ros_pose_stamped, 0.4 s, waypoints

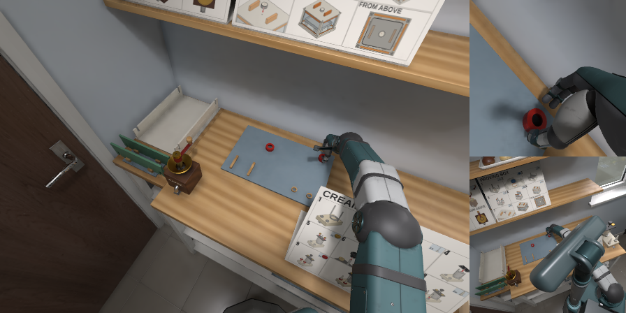R 495 640 45, 0 0 -100, 58 82 0, 48, tips 15 16 124, 21 78 125, 4 79 125. Base. Head 72 54. Camera -37 243 787, 18 55 -81, 95 -31 0
pose: {position: {x: 0.4945, y: 0.6396, z: 0.0454}, orientation: {x: -0.304, y: -0.953, z: 0.001, w: 0.001}}
gripper: {position: 0.0480}
thumb: {thumb_x: 0.0150, thumb_y: 0.0158, thumb_z: 0.1243}
index: {index_x: 0.0212, index_y: 0.0782, index_z: 0.1253}
middle: {middle_x: 0.0045, middle_y: 0.0794, middle_z: 0.1249}
base: {forward: 0.0000, left: 0.0000, turn_left: 0.000}
head: {pan: 1.250, tilt: 0.948}

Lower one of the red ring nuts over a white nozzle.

pose: {position: {x: 0.4945, y: 0.6395, z: 0.0263}, orientation: {x: -0.303, y: -0.953, z: -0.001, w: 0.001}}
gripper: {position: 0.0482}
thumb: {thumb_x: 0.0149, thumb_y: 0.0143, thumb_z: 0.1243}
index: {index_x: 0.0212, index_y: 0.0779, index_z: 0.1249}
middle: {middle_x: 0.0045, middle_y: 0.0782, middle_z: 0.1249}
head: {pan: 1.248, tilt: 0.948}
